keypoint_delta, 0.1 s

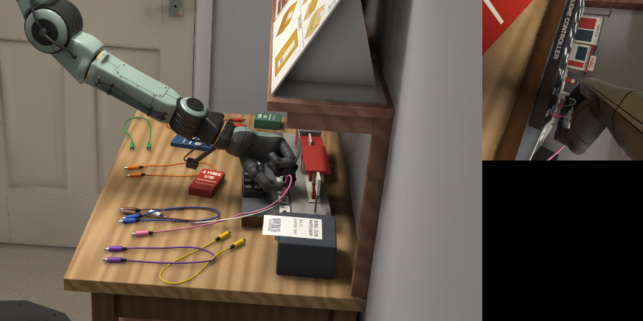R 141 804 1530, 58 48 -65, 74 1 67, 0, tips 22 42 129, 25 66 131, 9 53 81, -13 49 73. Camera 866, 2 44 90, 100 -5 0

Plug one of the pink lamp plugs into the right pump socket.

R500500500497500497504500503t501503499i501496498m500500500r500500499
